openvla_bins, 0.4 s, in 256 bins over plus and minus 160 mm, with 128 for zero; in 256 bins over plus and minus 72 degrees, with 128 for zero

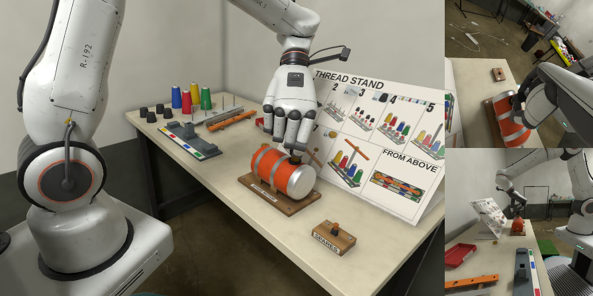R 171 9 622, 1 88 47, -21 46 -86, 10, tips 25 42 154, 25 85 156, 9 62 96, -14 57 85, -30 57 77. Base. Camera 431, -1 -89 -46

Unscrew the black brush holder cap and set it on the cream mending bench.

129 129 127 126 56 90 0 128 128 128 128 128 128 128 128 125 127 128 125 128 129 126 128 128 128
